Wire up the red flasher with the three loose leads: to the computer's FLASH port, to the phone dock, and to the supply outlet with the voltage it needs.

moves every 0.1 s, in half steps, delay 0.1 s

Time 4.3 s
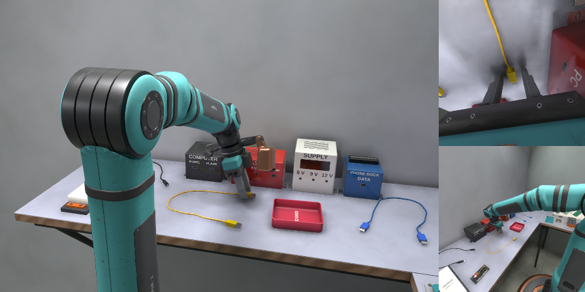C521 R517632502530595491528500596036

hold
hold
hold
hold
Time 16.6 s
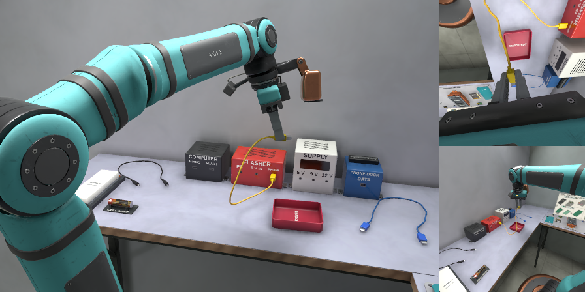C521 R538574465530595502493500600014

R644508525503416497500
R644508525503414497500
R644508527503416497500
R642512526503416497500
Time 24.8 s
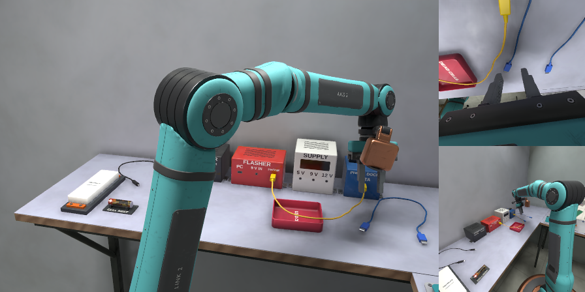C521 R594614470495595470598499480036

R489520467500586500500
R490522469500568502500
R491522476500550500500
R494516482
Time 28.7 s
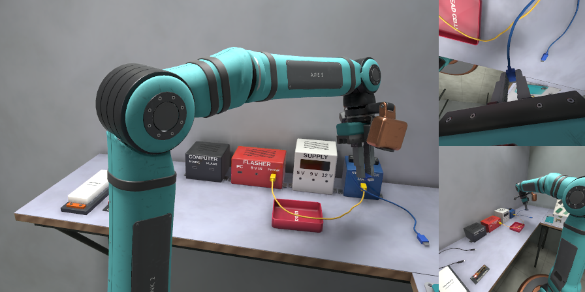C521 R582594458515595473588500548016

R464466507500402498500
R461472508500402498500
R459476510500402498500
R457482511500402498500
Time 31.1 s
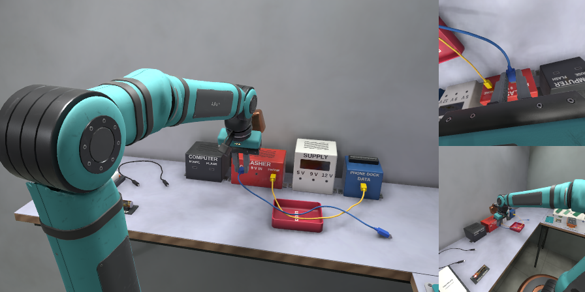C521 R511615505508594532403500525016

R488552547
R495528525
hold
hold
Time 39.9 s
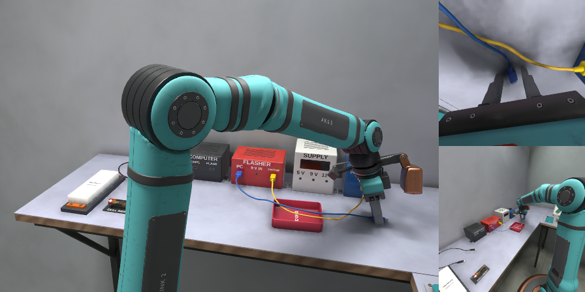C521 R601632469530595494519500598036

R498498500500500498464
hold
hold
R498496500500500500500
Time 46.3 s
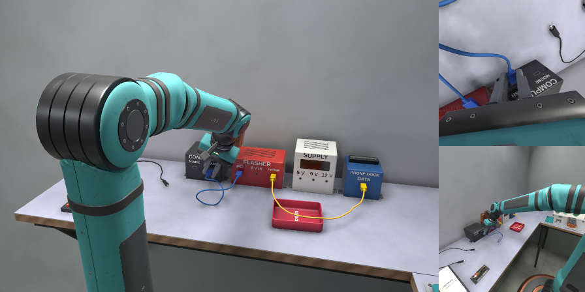C521 R489623520473588539410463521018

R504498517
R504496517
R506496520
R507496524
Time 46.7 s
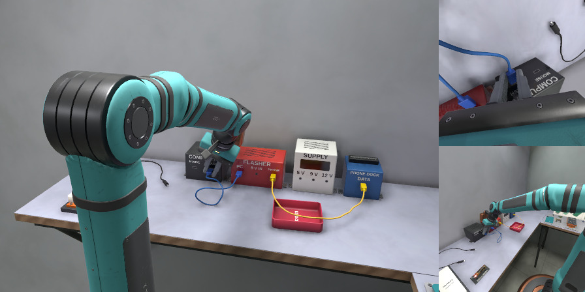C521 R489623521472588538410462522018

R507498526
R507498526
hold
R506498522
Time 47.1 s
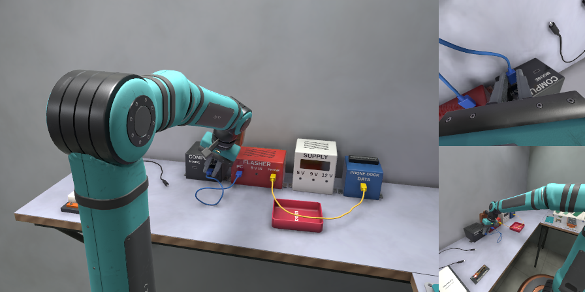C521 R489623521472589536410462522018

R503498513
hold
hold
hold
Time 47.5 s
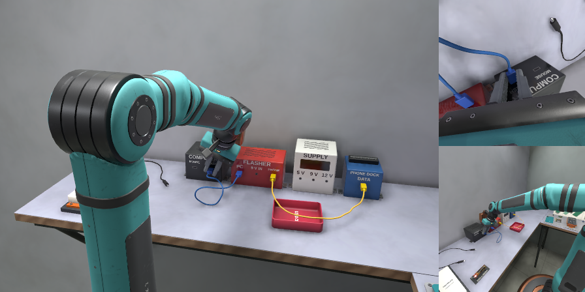C521 R489623523472588538410463521018

R502498500
R500498498
hold
R500496498502502498518
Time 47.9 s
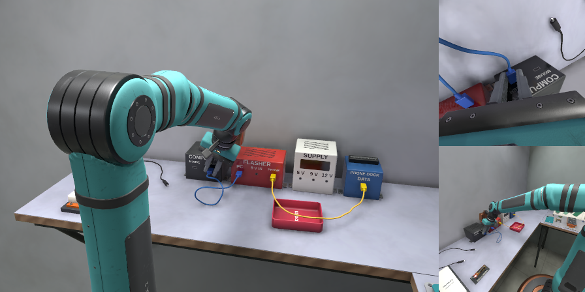C521 R489623523473588539410463521018

hold
hold
hold
hold
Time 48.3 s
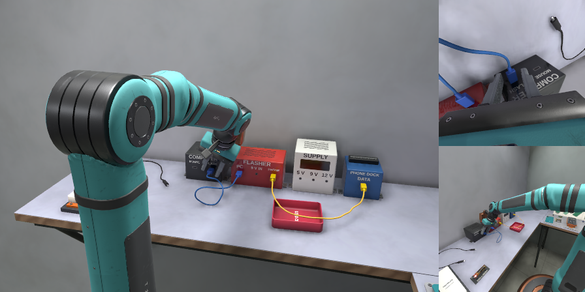C521 R489623523473588540410463522036

hold
R504486493
R507470485500504500500
R505444475501520496500
R500428469502542492500
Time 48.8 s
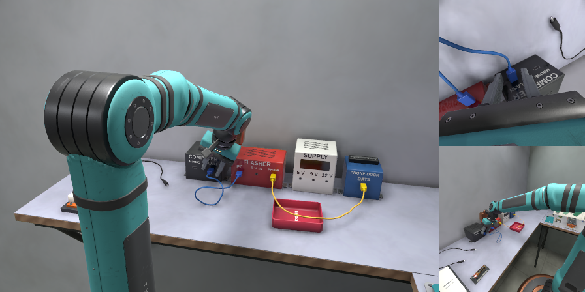C521 R490621522474588540410463523036

R489432473501562488500
R482446480499574485500
R476466489499578485500
R473478494499580485500
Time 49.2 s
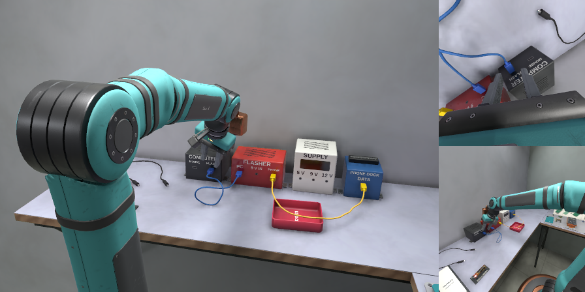C521 R489611518493589545420469551036

R468484497497580487500
R467488499495582487500
R465490501492584488500
R463492500492588488500
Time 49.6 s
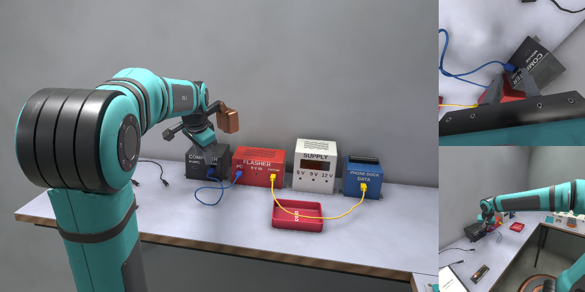C521 R484609517519590540447475581036

R459494501490592488500
R457496501488596487500
R455498501486598489500
R455500501483598492500
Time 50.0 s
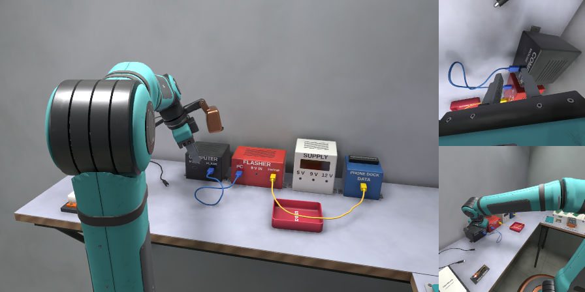C521 R477608518540589520492482598036

R451500500480598496500
R451502500480598498500
R447504499480598500500
R447508497481594502500
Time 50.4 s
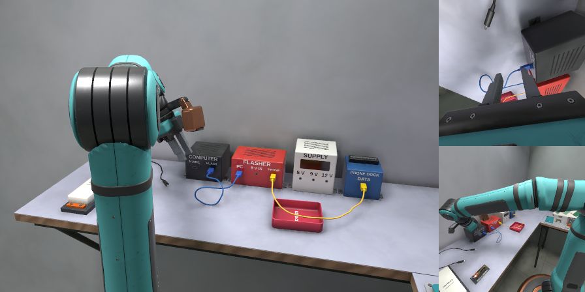C521 R470609518545588488543491590036

R446512497483588504500
R452514494487570505500
R460514494491550506500
R475510495495530505500
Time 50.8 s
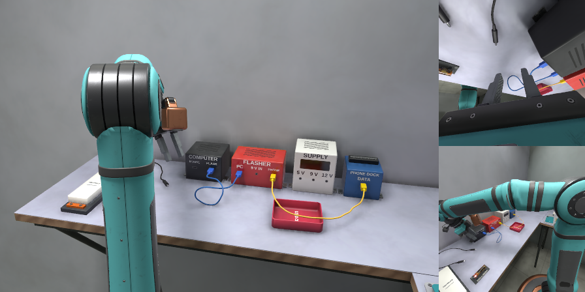C521 R461611518533587463578497563036

hold
hold
hold
hold
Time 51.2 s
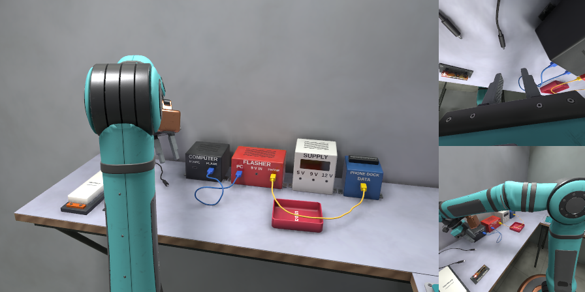C521 R459612517528587458584499555036

hold
hold
R493512505507504506500
R485528513514508509500
R477550520521514515500
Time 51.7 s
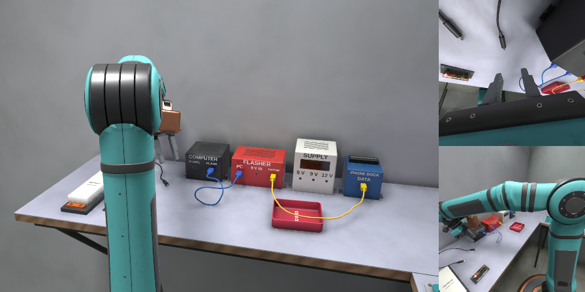C521 R458614518525588460584500554036

R473566521525516516500
R478572516523514515500
R486570507518510510500
R494560501
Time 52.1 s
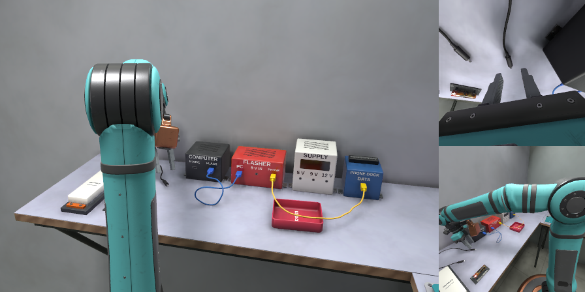C521 R455625521516594470588500547036

R499548496507502504500
R499534494
R501520494
R501510496
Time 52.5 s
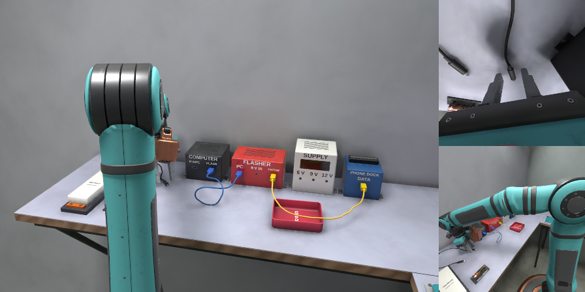C521 R454632521514595472589500546036

hold
hold
R500498498500500500464
hold
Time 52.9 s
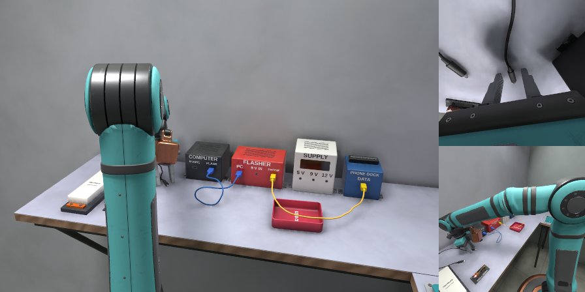C521 R454632521514595472589500546035

hold
hold
hold
hold
R503482497500498500500
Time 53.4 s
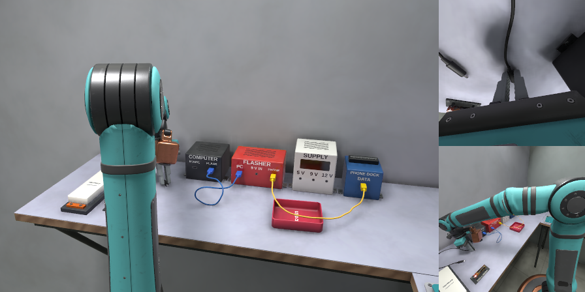C521 R454632521514595472589501546010

R505464497500496500500
R509428496500492500500
R516398493500486500500
R525376489500478500500
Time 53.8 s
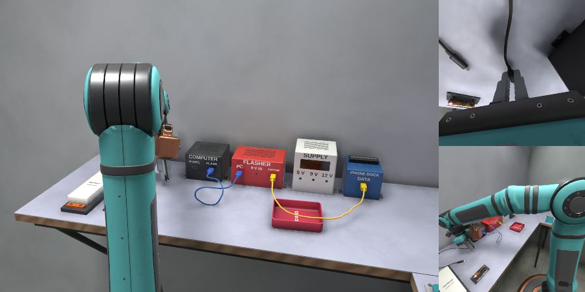C521 R455624521515595473587501550010

R537368479500468500500
R558374467500454500500
R577386455500440500500
R596410443500426498500
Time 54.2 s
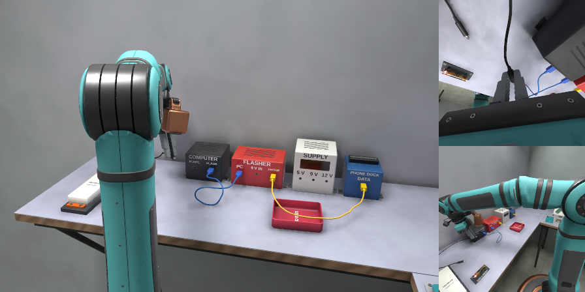C521 R463604517520595477574501568010

R608436435500418498500
R617460429500412498500
R624478426500410498500
R627488431501410496500
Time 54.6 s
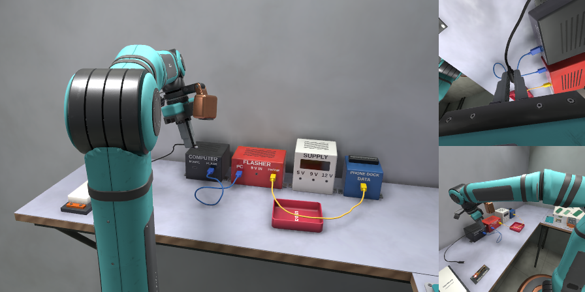C521 R481596507528595488536501593010

R630496436501410496500
R635500445501412496500
R637504452502416498500
R639506460502418498500
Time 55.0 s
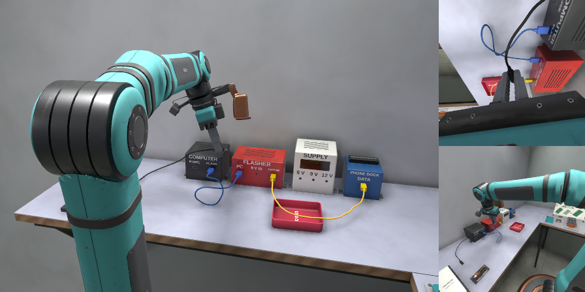C521 R502596498530595503488501599010

R640510469502422498500
R642512477503424497500
R643516482503426497500
R644516486503428497500
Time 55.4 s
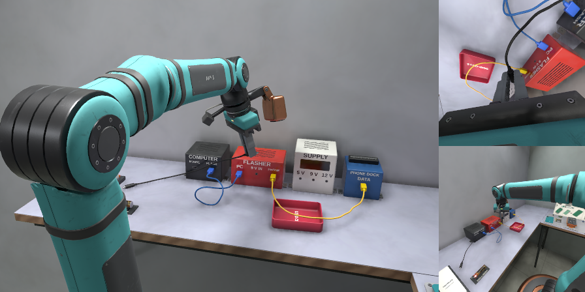C521 R524598495526595516448500585010

R642518487502430498500
R641526491500430498500
R636536494500430498500
R629554501502432498500
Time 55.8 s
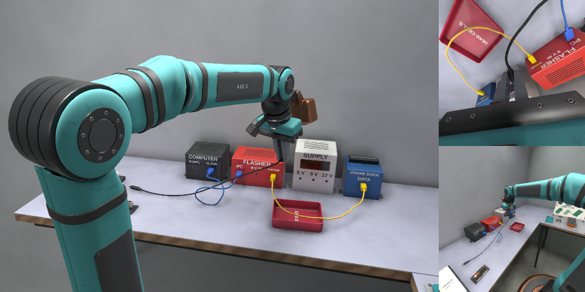C521 R546602494518595525419500559010

R613572506502436498500
R587590515502446498500
R559598521500458498500
R533586519500472498500
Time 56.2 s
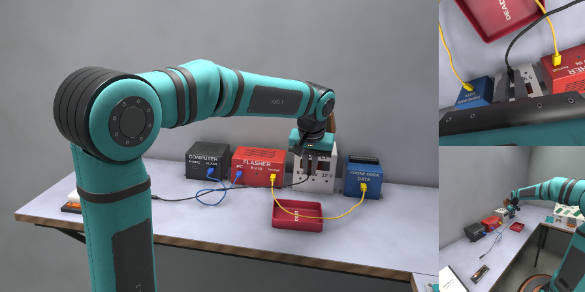C521 R562615496509595531405499531010

R515564516500482498500
R504536509
hold
hold
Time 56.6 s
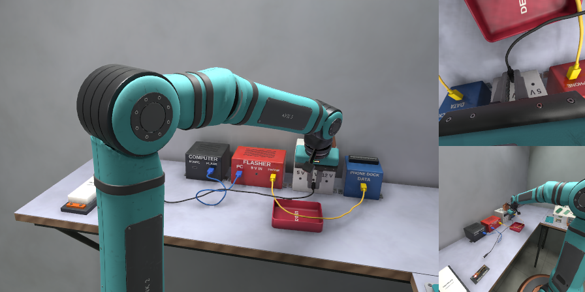C521 R564623498508595532403500523010

hold
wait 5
R499494506502500500500
R501494515
R502494519
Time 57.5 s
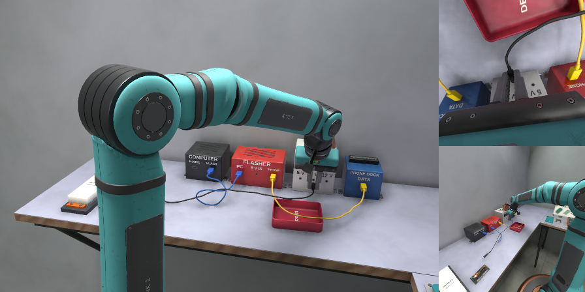C521 R564623499507594532403500523010

R502496519
R502496519
R503496517
R502498519
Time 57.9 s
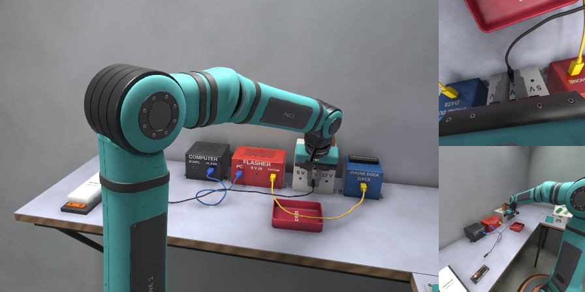C521 R565623502507594532403500523010

R504498519
R504498519
R504498521
R504498519
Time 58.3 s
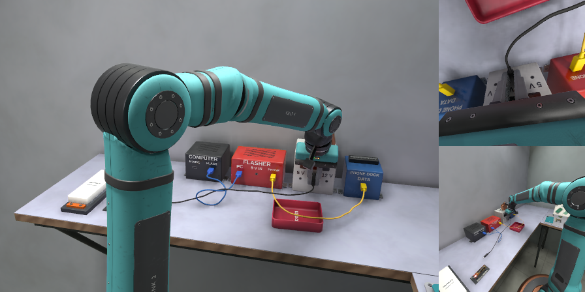C521 R565623505507595531403499523010

R504498519
hold
R503498517
R501498513
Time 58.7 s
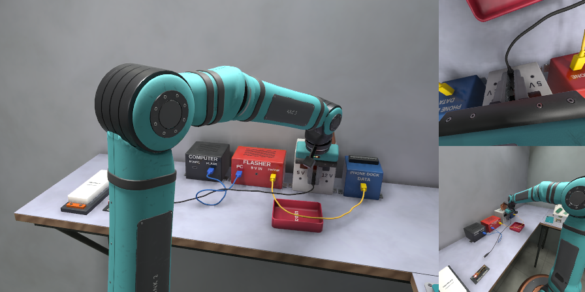C521 R565623505506595530403499523010

R501498506
hold
hold
hold
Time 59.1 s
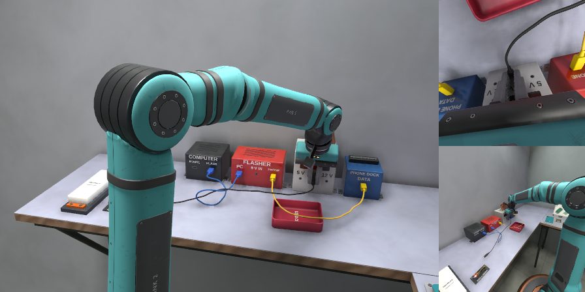C521 R565623505507595530403499523010

R499498504
R498498500
hold
R498498500504500499526
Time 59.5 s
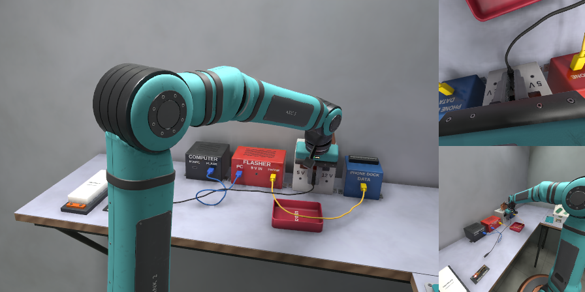C521 R565623505507595531403500523010

hold
hold
hold
hold
